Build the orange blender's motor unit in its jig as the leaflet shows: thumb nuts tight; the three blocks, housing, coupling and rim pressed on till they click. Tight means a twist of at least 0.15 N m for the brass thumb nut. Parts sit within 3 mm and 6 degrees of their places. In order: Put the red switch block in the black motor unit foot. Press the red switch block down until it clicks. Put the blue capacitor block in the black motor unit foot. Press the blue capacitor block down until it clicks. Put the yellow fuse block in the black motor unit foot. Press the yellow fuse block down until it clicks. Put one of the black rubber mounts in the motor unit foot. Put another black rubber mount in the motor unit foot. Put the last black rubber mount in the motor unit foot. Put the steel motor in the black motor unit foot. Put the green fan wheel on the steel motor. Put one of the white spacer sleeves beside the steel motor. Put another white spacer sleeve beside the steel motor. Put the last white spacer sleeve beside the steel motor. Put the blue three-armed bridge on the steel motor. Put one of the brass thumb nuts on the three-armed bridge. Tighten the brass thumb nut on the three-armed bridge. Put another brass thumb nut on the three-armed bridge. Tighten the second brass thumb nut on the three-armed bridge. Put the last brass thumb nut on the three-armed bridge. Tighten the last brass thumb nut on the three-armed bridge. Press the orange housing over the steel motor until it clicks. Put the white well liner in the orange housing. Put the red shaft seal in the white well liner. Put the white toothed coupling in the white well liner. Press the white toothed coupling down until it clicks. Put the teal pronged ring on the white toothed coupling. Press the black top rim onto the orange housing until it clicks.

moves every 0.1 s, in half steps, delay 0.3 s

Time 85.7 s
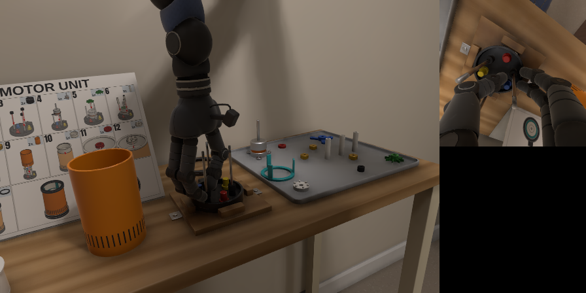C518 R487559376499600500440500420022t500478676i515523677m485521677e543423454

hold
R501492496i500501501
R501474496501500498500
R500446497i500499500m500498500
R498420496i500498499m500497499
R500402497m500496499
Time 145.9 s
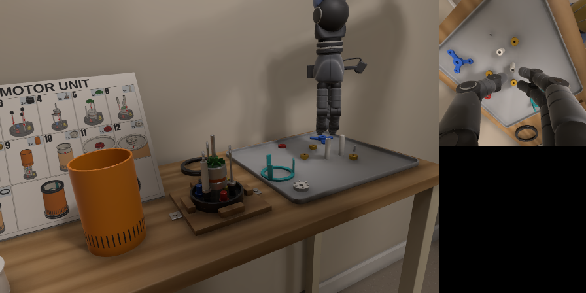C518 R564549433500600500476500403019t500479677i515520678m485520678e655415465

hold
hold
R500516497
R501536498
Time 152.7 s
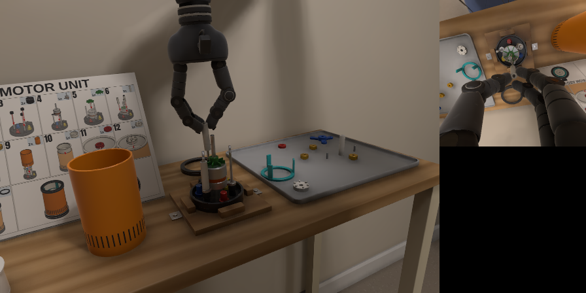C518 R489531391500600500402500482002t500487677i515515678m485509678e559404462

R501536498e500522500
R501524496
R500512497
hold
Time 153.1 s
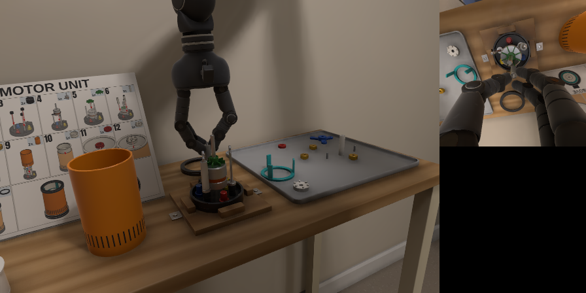C518 R489543391500600500402500482002t500487677i515515678m485509678e558412461

hold
Rt500502499i500497499
Rt500501500i500499500
Rt500499500i500501500m500501500
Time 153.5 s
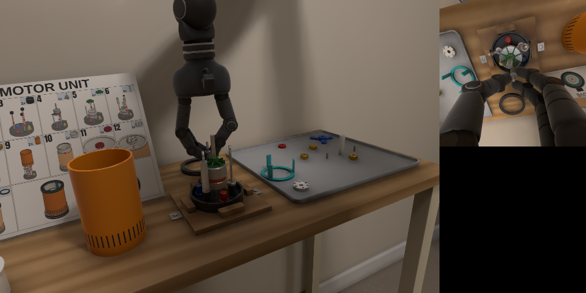C518 R489545391500600500402500482002t500487677i515515678m485509678e557414461

Rt500498500i500502500m500503500
Rt500496500i500503500m500504500
Rt500495500i500504500m500505500
Rt500493500i500506500m500509500
Rt500495500i500503500
Ri500501500
Ri500499500
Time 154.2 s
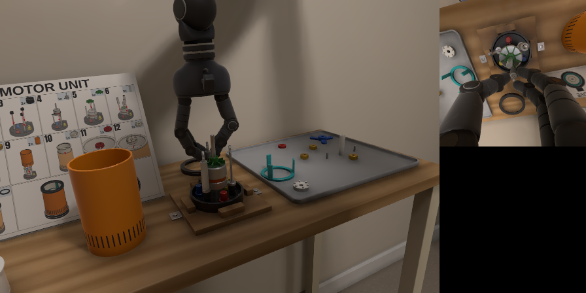C518 R489545391500600500402500482009t500483677i515518678m485512677e557414461

hold
hold
R500478497
R501456498
R509436501500498500500
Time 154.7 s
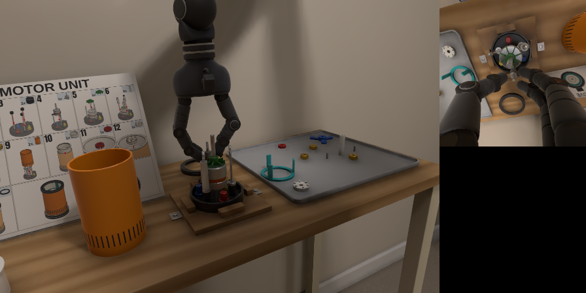C518 R489545391500600500402500482019t500478677i515520678m485519678e557414461

R521432505500492500500e532450511
R540456516501476498500e547464517
R559488528501462498500e564486521
R570508533498454499500e577498523
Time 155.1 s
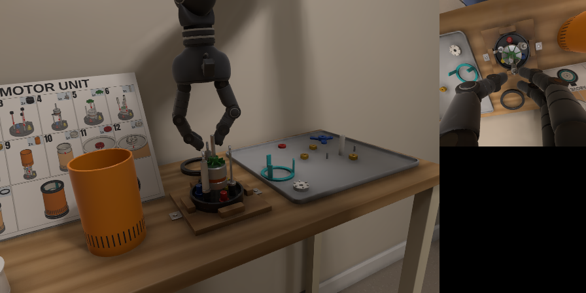C518 R490539391499600500402499481019t500478677i515520678m485520678e560409462

R572512537498454499500
R575514537500454500500
R574512534500454500500
R576514535501456498500
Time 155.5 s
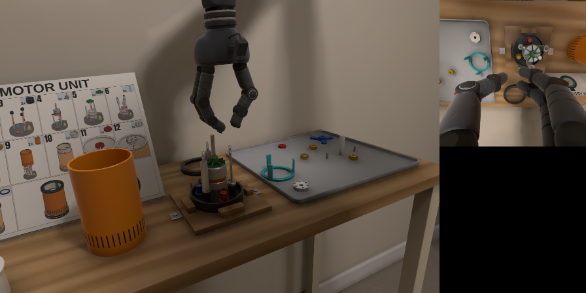C518 R502532398499600500410499456019t500478677i515520678m485520678e573403466

R576514535501456498500e592504512
R575514537501454498500e596498510
R573512535500454500500
R574512534500454500500
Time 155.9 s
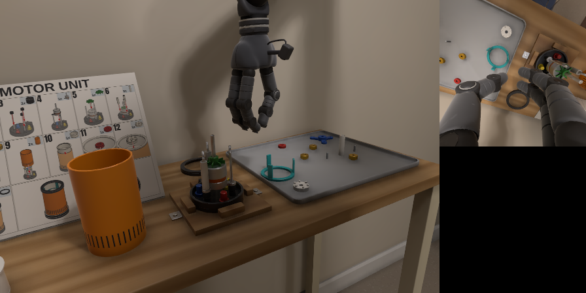C518 R519536406499600500431499428019t500478677i515520678m485520678e592405471

R575514537501454498500
R575514537501454498500
R574514534500454500500e617528488
R574514534500456500500e621534483
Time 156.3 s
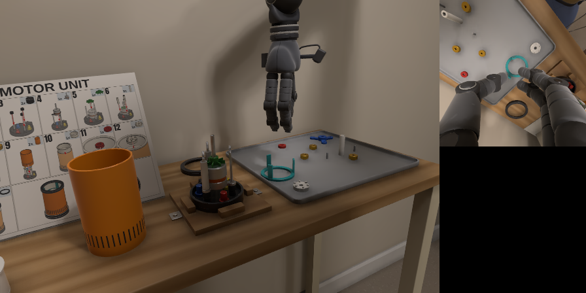C518 R535540415499600500460500408019t500478677i515520678m485520678e614406472

R575512537501456498500
R575512537501454498500
R571512534500454500500
R568512532500458500500e606522466
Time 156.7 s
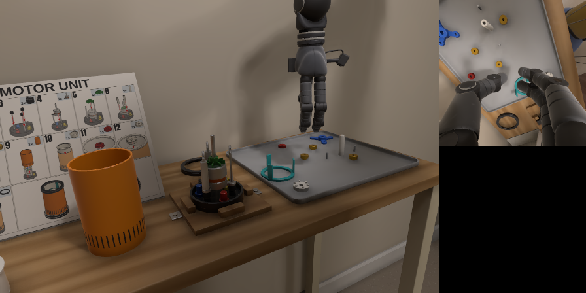C518 R550543423499600500490500400019t500478677i515520678m485520678e638411469

R562510530502462501500e594522462
R548508522502472501500
R529504514501482498500
R514500505501490498500
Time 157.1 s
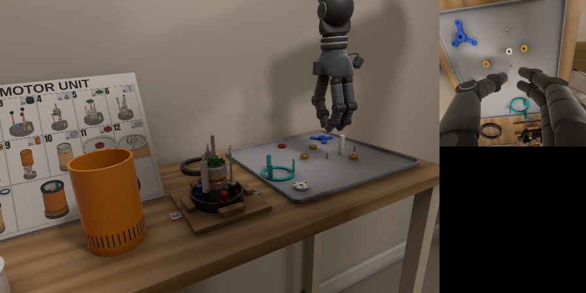C518 R568547433500600499529500404019t500478677i515520678m485520678e661414463

R501498498
hold
hold
hold
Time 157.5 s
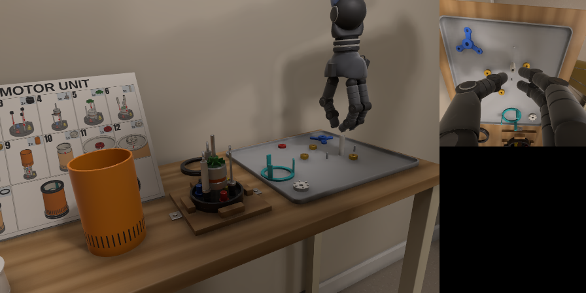C518 R576548437500600500544500410019t500478677i515520678m485520678e670416459

hold
hold
R500518497
R500536497
R501536498
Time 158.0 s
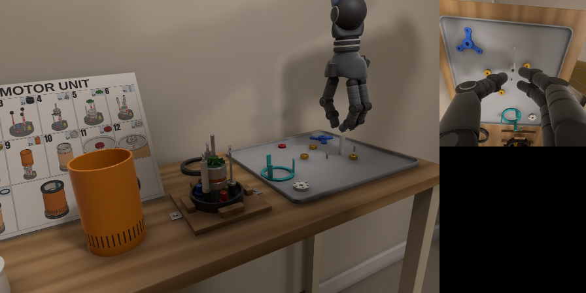C518 R576548437500600500544500410019t500478677i515520678m485520678e670416459

R501526498
R501512496
hold
hold
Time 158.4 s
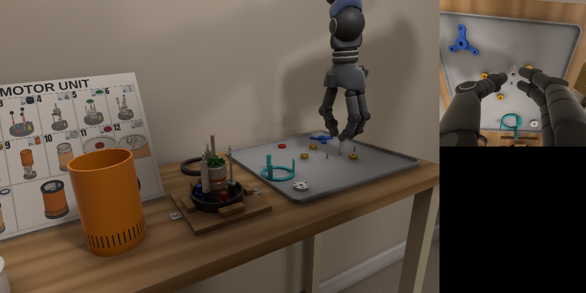C518 R576556437500600500544500410019t500478677i515520678m485520678e668418460

Rt500505500i500496500m500497501
Ri500495500m500496501
Rt500506500i500495500m500496500
Rt500506500i500495500m500494500
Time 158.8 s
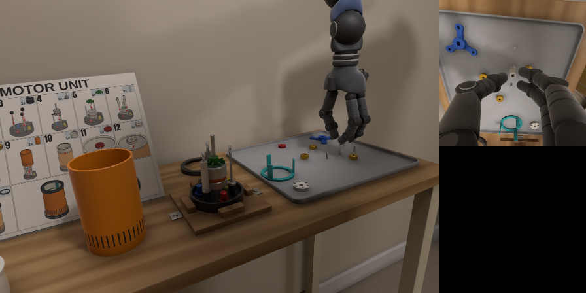C518 R576557437500600500544500410019t500478677i515520678m485520678e668419460

Rt500505500i500495500m500494500
Rt500503500i500498500
Rt500500499i500500499m500494499
Rt500503499i500497499m500499499
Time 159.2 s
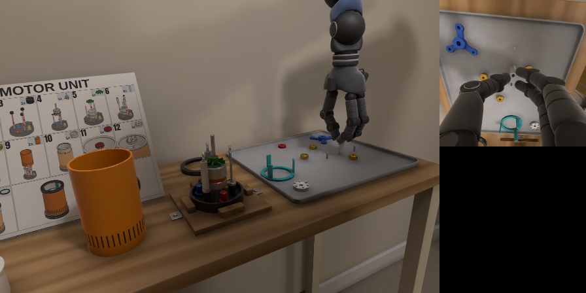C518 R576557437500600500544500410007t500485677i515515679m485514678e668419460

Rt500505498i500495498m500499499
hold
hold
Rt500503499
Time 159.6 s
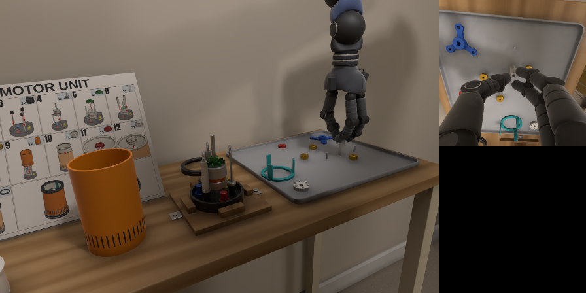C518 R576557437500600500544500410003t500486677i515515679m485509678e668419460

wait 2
R500482497
R500464497
R498452496500498500500
R490448490500492500500
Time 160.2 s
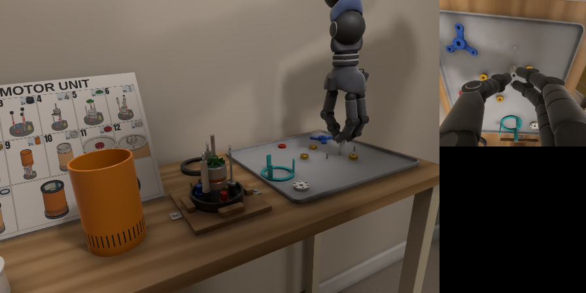C518 R576556437500600500544500410002t500487677i515515679m485509677e668419460

R470454473500474500500e473482510
R449464458500456500500e438482527
R438472453500448497500e421488531
R436474449500446497500e415494530
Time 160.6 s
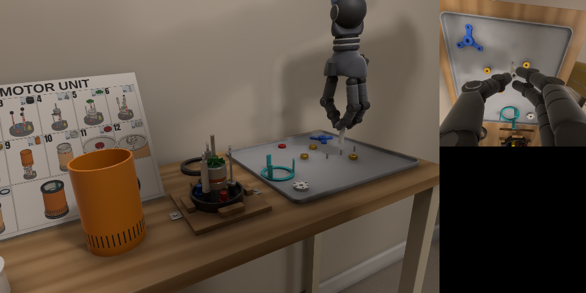C518 R574546435499600500548501413002t500487677i515515679m485509677e670416459

R435476446500446500500e414490527
R441478445500444500500e415492522
R440474447500444500500e412488520
R437476447499446502500e412490516
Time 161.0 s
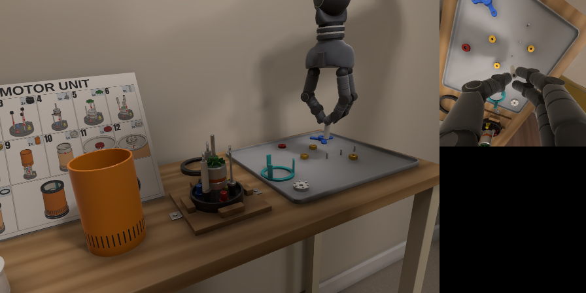C518 R561540425500600500579500438002t500487677i515515679m485509677e652413466

R435478446497446500500e410486512
R437478447498446499500
R436472449500446500500
R437476447500444500500
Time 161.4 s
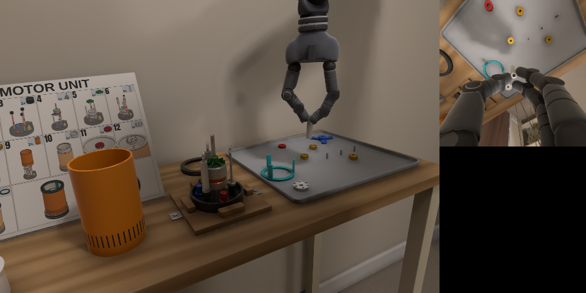C518 R547536413500600500597500477002t500487677i515515679m485509677e630410471

R437476447499444502500
R439476448499446502500e417484492
R439476448499446502500e415480488
R437476447500446500500
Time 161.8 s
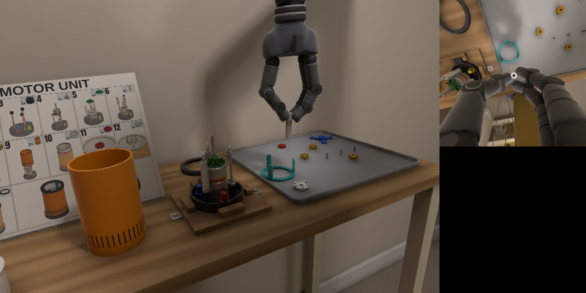C518 R533531402500600501598500520002t500487677i515515679m485509677e606407472

R435476446500446500500
R437478447498446499500
R444478452497450500500e430482477
R450480457499456502500e441484479
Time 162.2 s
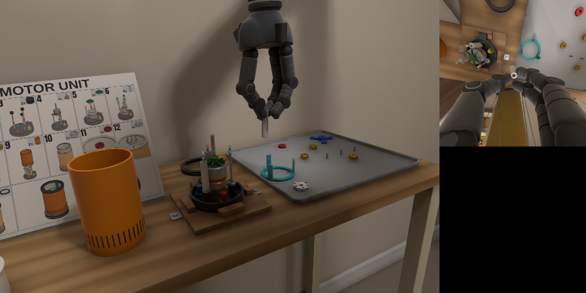C518 R519526391500600501581500559002t500487677i515515679m485509677e584402469

R463484466499466502500
R475490477499478502500
R487494488500488500500
R496496495500496500500
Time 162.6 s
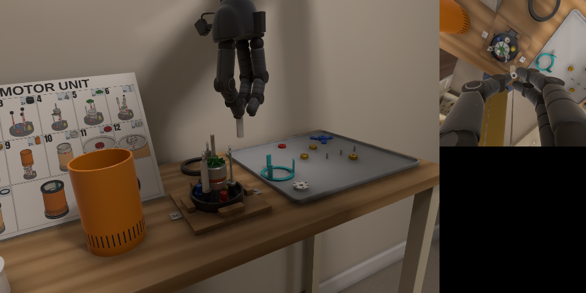C518 R507522381500600500554500584002t500487677i515515679m485509677e565398463

hold
hold
hold
hold
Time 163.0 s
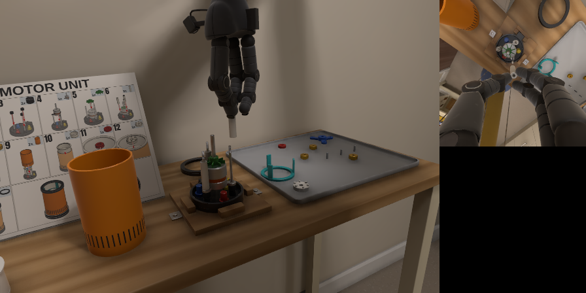C518 R504521379500600500548500588002t500487677i515515679m485509677e561398462

hold
R494508498
R490516500
R492518501
R494516501
R498512499502500501500
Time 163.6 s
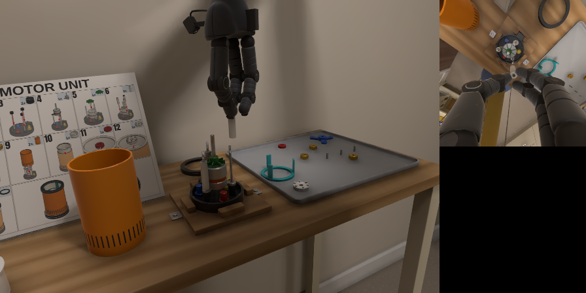C518 R504522380500600500548500588002t500487677i515515679m485509677e561399462

R500508497
R500504497
hold
hold
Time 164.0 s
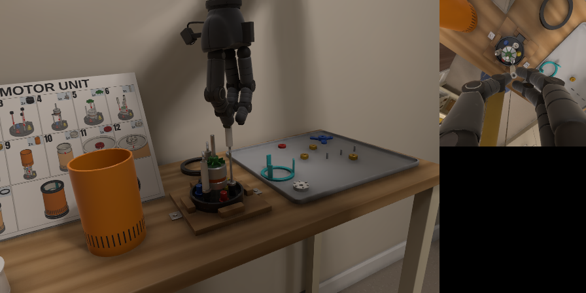C518 R502526380500600500548500588002t500487677i515515679m485509677e560402462

R500512493
R500526493
R500540493
R502550494e494536498
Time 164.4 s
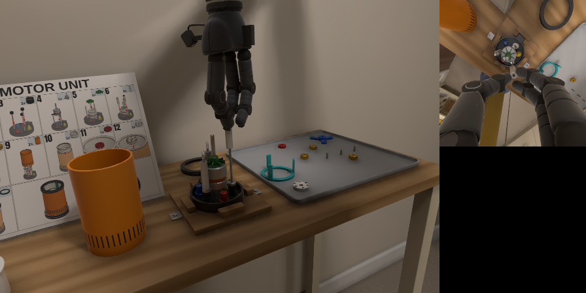C518 R502527380500600500548500588002t500487677i515515679m485509677e560402462

R501554496
R501548496
R502536497
R502524497
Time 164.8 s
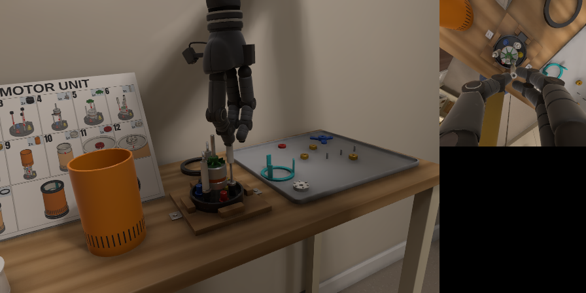C518 R502536380500600500548500588002t500487677i515515679m485509677e558409461

R500510497
hold
hold
Rt500502499i500496499
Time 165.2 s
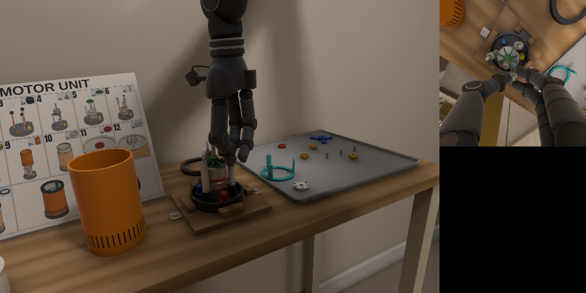C518 R502544380500600500548500588002t500487677i515515679m485509677e557416461

Rt500501500i500499500
Rt500499500i500501500m500501500
Rt500498500i500502500m500503500
Rt500496500i500503500m500504500
Rt500495500i500504500m500505500
Rt500493500i500506500m500508501
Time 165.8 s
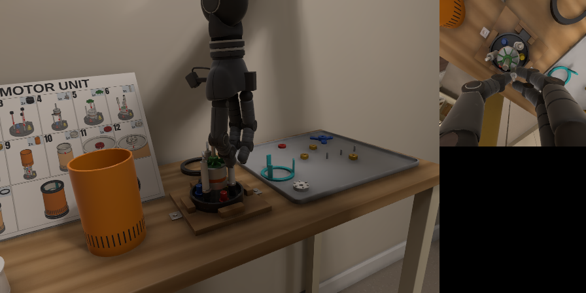C518 R502545380499600500548500588003t500487677i515515679m485509677e557416461

Rt500495500i500503500
hold
hold
Rm500501500
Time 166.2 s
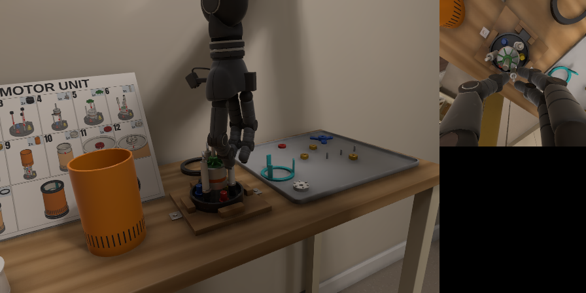C518 R502545380500600500548500588011t500482677i515518679m485514677e557416461

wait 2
R500480497
R501460498
R505438504
R512430514501502498500t500497500i500503500m500504500
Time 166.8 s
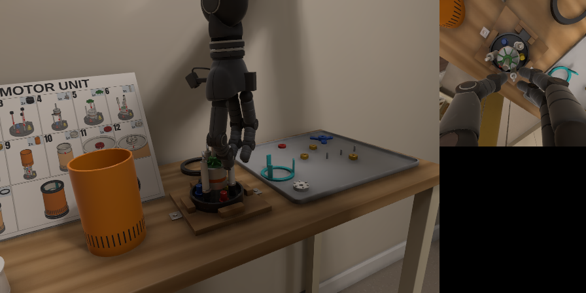C518 R502545380500600500548500588020t500478677i515521679m485520678e557416461

R535458537501510498500t500494500i500505500m500506500e567466524
R555494564500516500500m500506500e603490535
R564516578498518499500e620510535
R564522578498518499500e618512528
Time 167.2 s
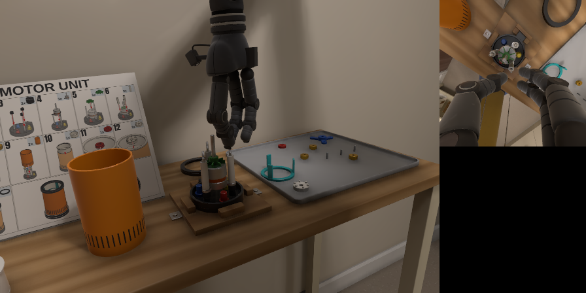C518 R504533381499600500548500588021t500478677i515521679m485520678e561408462

R564528576500518500500
R561522576503518500500
R563524573501516498500
R562522575500516500500e617510506
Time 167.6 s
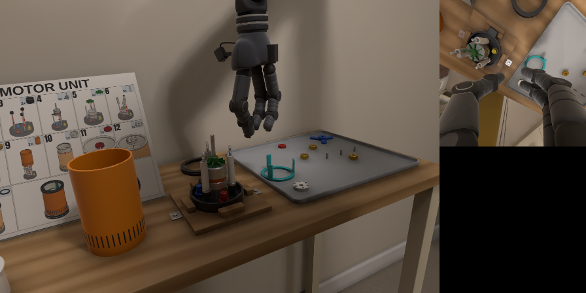C518 R517536398500600499559501581031t500472677i515526679m485526678e585408469

R562522575502518501500
R564522576503518500500
R564522576501516498500
R562524574500516500500e603508488
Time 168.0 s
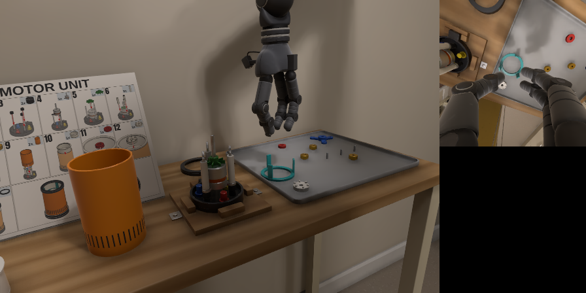C518 R530541415500600499569501572031t500472677i515526679m485526678e610410472

R562524574502518501500e597504486
R563522577503518500500
R562522574501516498500
R562522574501516498500
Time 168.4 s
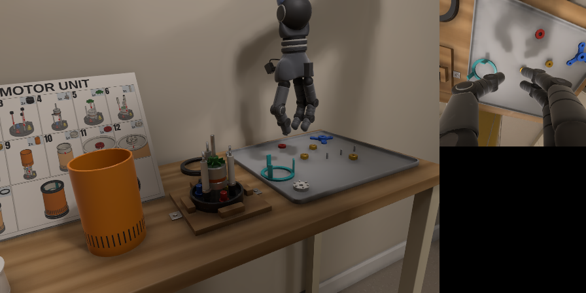C518 R543546431500600499577500563031t500472677i515526679m485526678e634412470

R564522576502518501500
R562522574502518501500e565504478
R557520568503516500500
R549516562503514500500
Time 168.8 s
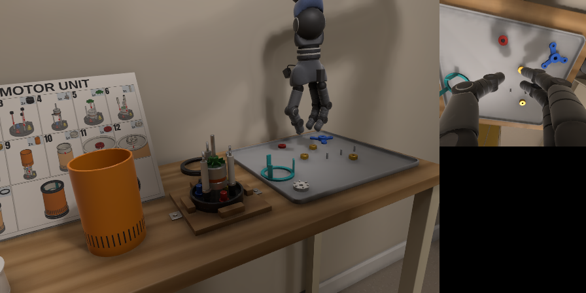C518 R558553451500600500586500551031t500472677i515526679m485526678e652415466

R539512545502510501500
R526506529502506501500
R512502514
R502498501
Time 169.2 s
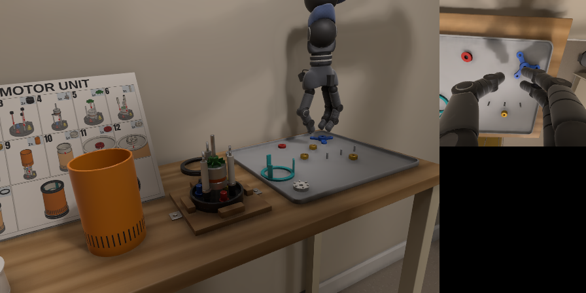C518 R571558467500600500592500540031t500472677i515526679m485526678e664416462

R500496497501500498500
hold
hold
hold
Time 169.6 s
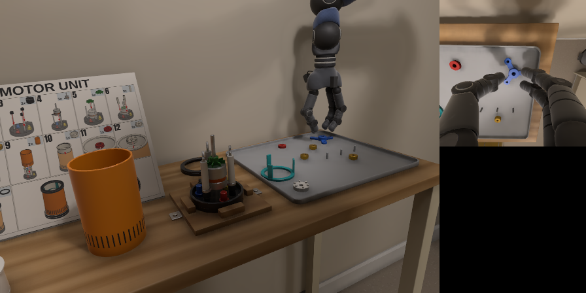C518 R575559471499600500593501538031t500472677i515526679m485526678e667416461

hold
R499514494
R500530493
R501530496e494524501
R500520497e498524499
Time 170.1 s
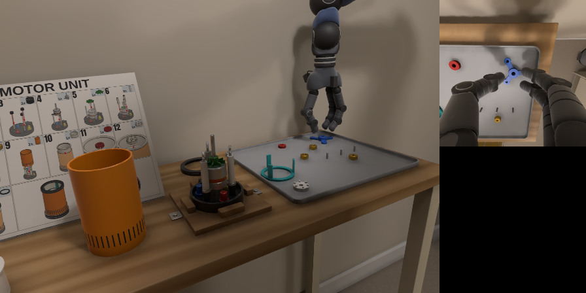C518 R575560471500600500593500538031t500472677i515526679m485526678e667416461

R501510496
hold
hold
R502498497t500505500i500494500m500495500
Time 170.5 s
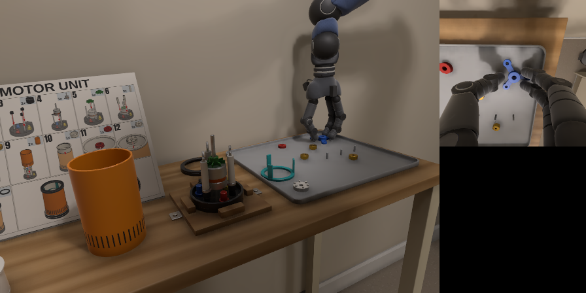C518 R575566471500600500593500538031t500472677i515526679m485526678e665420461

Rt500506500
Rt500506500i500494500m500495500
R500496497t500506500i500493500m500495500
Rt500506500i500494500m500495500
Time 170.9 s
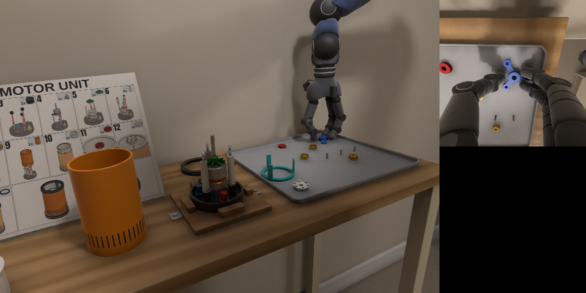C518 R575566471500600500593500538027t500475677i515523679m485524678e665420461

Rt500501499i500498499m500495500
Rt500502499i500497499m500499500
Rt500505498i500495498m500498499
Rt500509497i500493498m500496498
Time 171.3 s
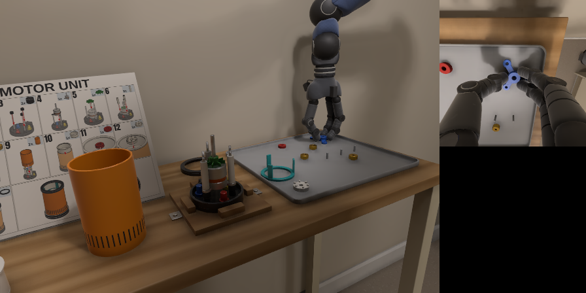C518 R575566471500600500593500538017t500480678i515518679m485519679e665420461

hold
hold
hold
hold
hold
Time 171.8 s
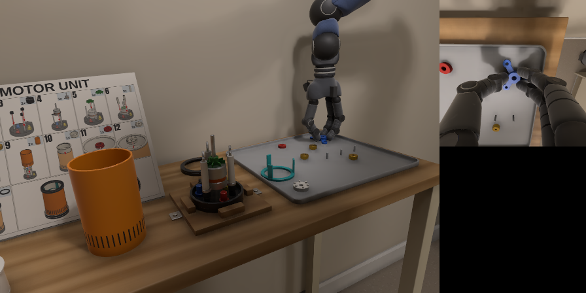C518 R575566471500600500593500538015t500480677i515518679m485518678e665420461

R500484497
R496470495500502500500
R484460481500504500500
R470454463500504500500
R453458446500506500500
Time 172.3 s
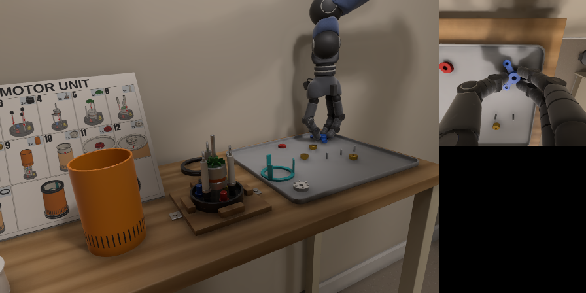C518 R575564471500600500593500537015t500480677i515518679m485518678e666420461

R439466431500510500500
R433468425501510498500e439496523
R435468423500510497500e431492524
R435468423498510499500e430494521
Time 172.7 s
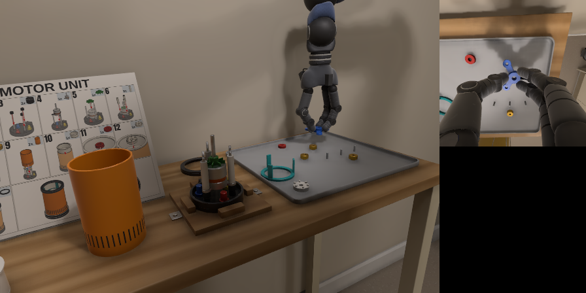C518 R567556462499600500594501533015t500480677i515518679m485518678e664418462

R435468423498510499500e429498520
R435468423500510500500e427498519
R435466423500510500500e421494517
R433466422499510502500e415492512
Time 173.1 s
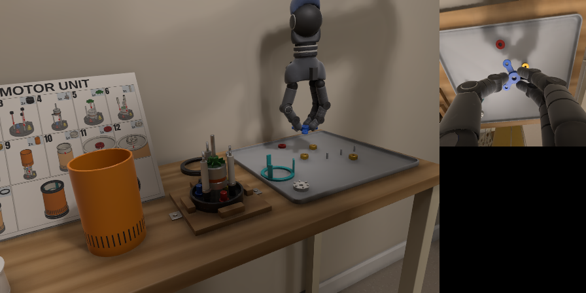C518 R552549445500600501597500525015t500480677i515518679m485518678e649417467

R435468423498510499500
R435468426498510499500
R433468425500510500500
R435468423500510500500e403490501
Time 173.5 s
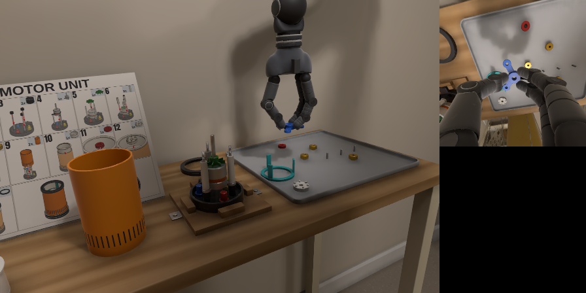C518 R538543429500600501598500518015t500480677i515518679m485518678e629415471

R434468420500510500500
R435468423500512500500
R436470424500512500500
R433466425499510502500e392444479
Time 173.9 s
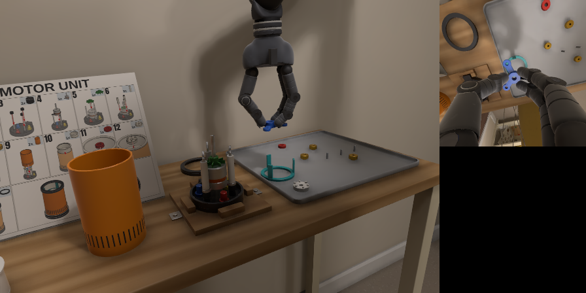C518 R523536412500600501600500510015t500480677i515518679m485518678e606414472

R435466423500510500500e386432474
R433466425500510500500e387438462
R435470423498510499500e398450461
R442478431498510499500e415478464
